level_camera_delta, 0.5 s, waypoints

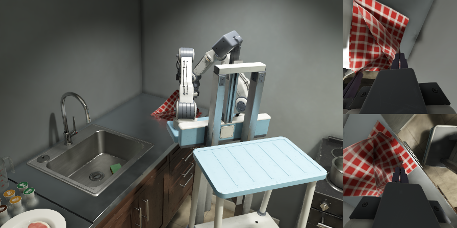R 162 873 1819, -5 99 11, 25 11 -96, 2. L 89 799 1969, -4 94 32, 1 -32 95, 2. Camera 1886, 1 45 89, 100 -3 0

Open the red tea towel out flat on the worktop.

R507418542522411491498 L462433551522518524499
